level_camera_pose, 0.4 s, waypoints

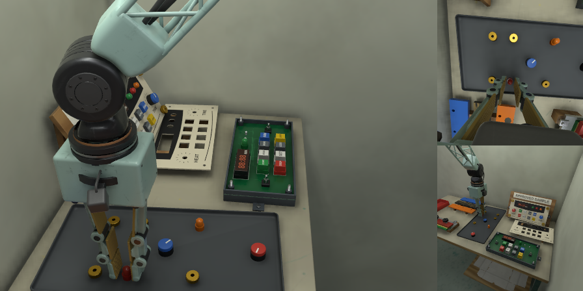R -153 565 490, 0 100 0, 99 0 -12, 26. Base. Camera 604, 0 56 83, 100 0 0
R462641372500600500599500488026 B500500500

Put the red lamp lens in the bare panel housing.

R462641372500600500599500488000
